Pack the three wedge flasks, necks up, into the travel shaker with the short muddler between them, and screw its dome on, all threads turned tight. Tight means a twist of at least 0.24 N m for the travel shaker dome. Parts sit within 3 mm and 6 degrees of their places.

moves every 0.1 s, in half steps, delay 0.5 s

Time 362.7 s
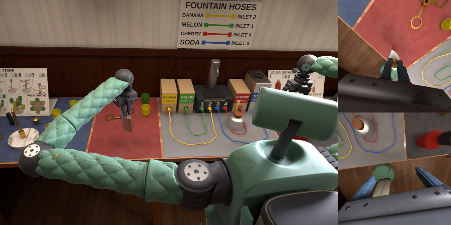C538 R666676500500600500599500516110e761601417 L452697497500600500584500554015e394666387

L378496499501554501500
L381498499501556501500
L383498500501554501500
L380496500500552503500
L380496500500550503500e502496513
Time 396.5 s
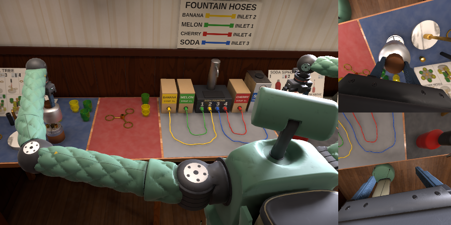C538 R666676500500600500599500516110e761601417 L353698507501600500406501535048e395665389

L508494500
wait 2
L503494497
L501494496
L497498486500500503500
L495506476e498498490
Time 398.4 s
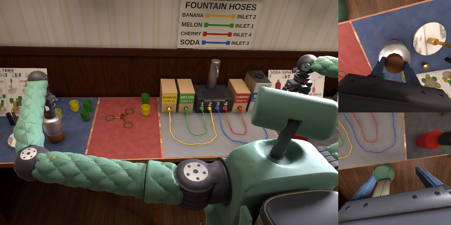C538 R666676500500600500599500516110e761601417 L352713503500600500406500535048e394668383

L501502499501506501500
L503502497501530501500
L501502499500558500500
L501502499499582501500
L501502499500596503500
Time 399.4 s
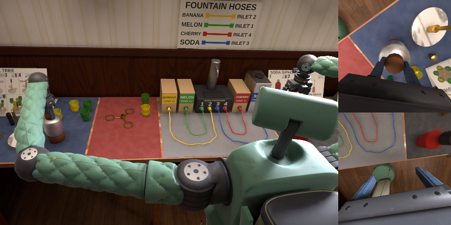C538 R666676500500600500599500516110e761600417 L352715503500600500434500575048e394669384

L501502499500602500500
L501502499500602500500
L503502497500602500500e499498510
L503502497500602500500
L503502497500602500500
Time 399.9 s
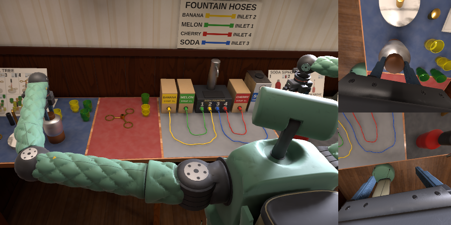C538 R666676500500600500599500516110e761600417 L352715503500600500524500597048e394668384

L503502497500604500500
L503502497500602500500
L503502497500602500500
L503502497499602501500e499498510
L503502497499604501500
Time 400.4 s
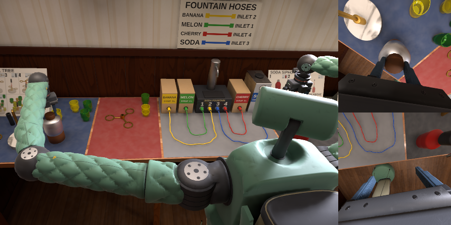C538 R666676500500600500599500516110e761600417 L352715503500600500593500536048e394668384

L501502496500604500500
L501502496500604500500
L501502496500604500500
L503502497500604500500
Re492494509 L503502497500604500500e502496510
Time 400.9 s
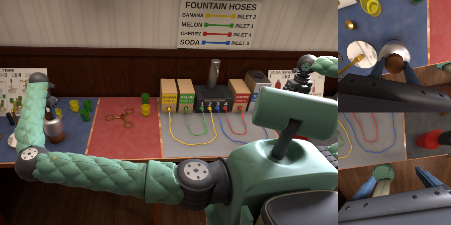C538 R666676500500600500599500516110e761600417 L352715503500600500583500444048e394668384

L501502496500604500500
L501502496500602500500
L500502497499590501500
L501502499501576501500
L503498497501546501500
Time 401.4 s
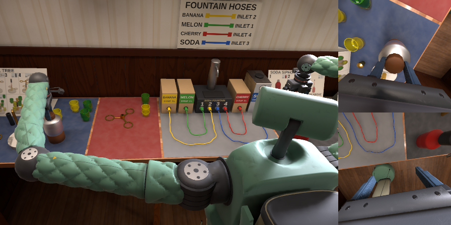C538 R666676500500600500599500516110e760600417 L352715503500600500501500400048e394668384

L501494496
hold
hold
hold
L503494497499500501510
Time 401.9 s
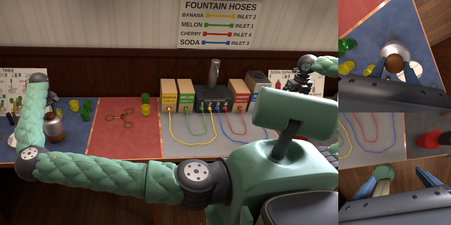C538 R666676500500600500599500516110e760600417 L352715503500600500429500430048e394668383

hold
hold
hold
L503496500500482500500
L503496500500452500500
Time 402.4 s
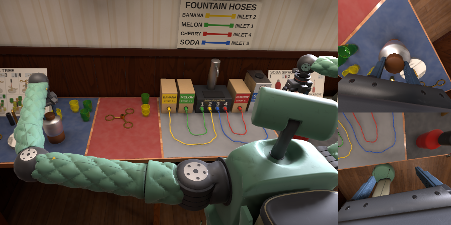C538 R666675500500600500599500516110e761600417 L352715503500600500427500432048e394668383

L501496501500424500500
L500496500501404501500e500498514
Re493498513 L501496499501392501500
L503496497501388499500e500500511
L503496497501390499500
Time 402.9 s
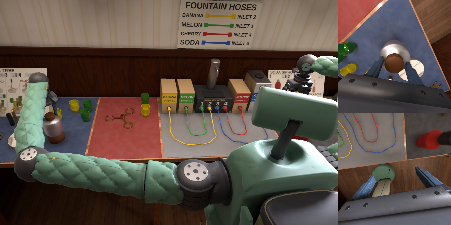C538 R666675500500600500599500516110e761600417 L352715503500600500439500421058e394668383

L501494499500390500500
L503498497500388500500
L504496499501392501500
Re490492510 L501494499501390501500e502496513
L501494499500392500500
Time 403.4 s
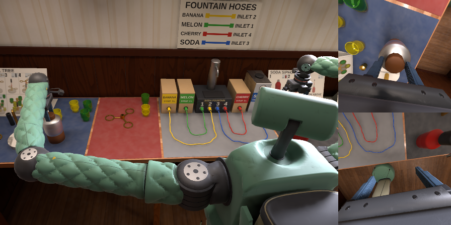C538 R666675500500600500599500516110e761600417 L352715503500600500531500405058e394668383

L503494497500390500500
L504496499500390500500
L501496499501392501500
L501496499501390501500
L503496497500390500500e500498511
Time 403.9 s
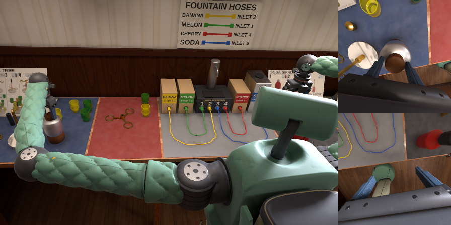C538 R666676500500600500599500516110e761601417 L351715503500600500598500478058e394668384

L504496499501392499500
L504496499501392501500
L503496497500390500500
L501494499500390500500
Re490492510 L501496499500392500500e502498513
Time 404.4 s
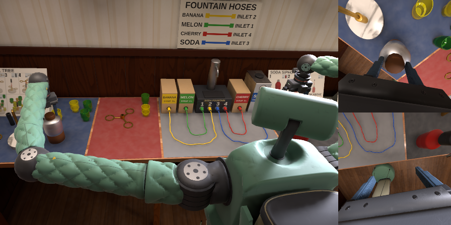C538 R666675500500600500599500516110e761600417 L352715503500600500568500573058e394668384

L503496497500400500500
L503494497501410501500
L504496499500438500500
L501496499500470500500
hold
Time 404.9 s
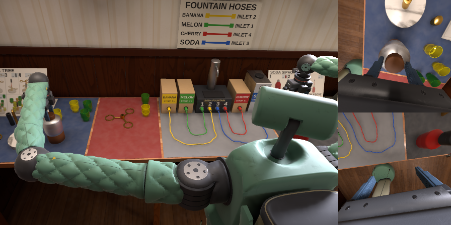C538 R666676500500600500599500516110e761600417 L352715503500600500473500596058e394668384

hold
hold
hold
hold
hold
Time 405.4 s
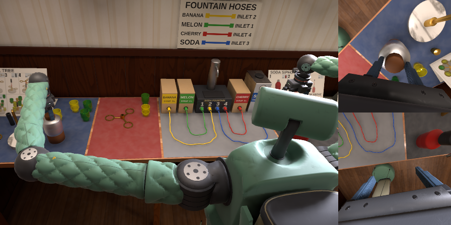C538 R666676500500600500599500516110e761600417 L351715503499600500431500573058e394668384

L503494497
hold
L503496497
hold
L503496497500500500460
L503494497501502499460
L504494499501502499460
L504496499500502500460
L504496499500500500490
L504500499500500500490
L504504499500506500490
L503504500500532500500
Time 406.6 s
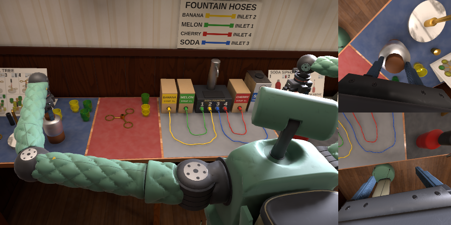C538 R666676500500600500599500516110e761600417 L352715503500600500432500574049e394668383

L503506500500564500500
L503506500500588500500
L503506497500602500500e499498510
Re495500511 L503506497500608500500
L504506499500610500500
L504506499500612500500
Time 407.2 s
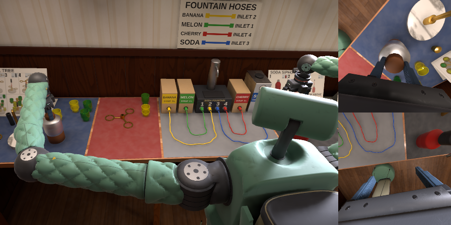C538 R666676499500600500599500516110e760600417 L352715503500600500446500584048e394669384

L503506497500610500500
L504506496501612501500e499498507
L504506496501614501500
L503506497500610500500
L501506496499610501500
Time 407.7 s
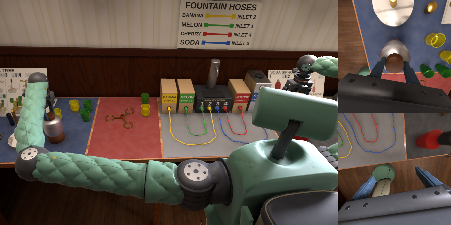C538 R666676500500600500599500516110e761601417 L352715503500600500538500592048e394669384

L501506496499610501500
L501506496499610501500
Re492494509 L501506496499612501500e502498510
L501506496499610501500
L500506494501612501500
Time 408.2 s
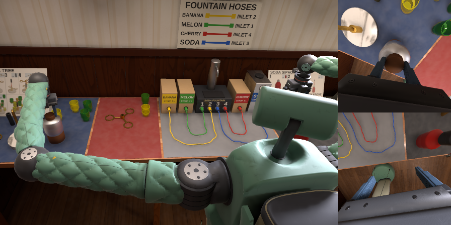C538 R666676499500600500599500516110e761600417 L352715503500600501599500514048e394668384

L500506494501610501500
L500506497500612503500
L500506497500608503500
Re492494509 L500506497501612501500e500496508
L500506497500610500500
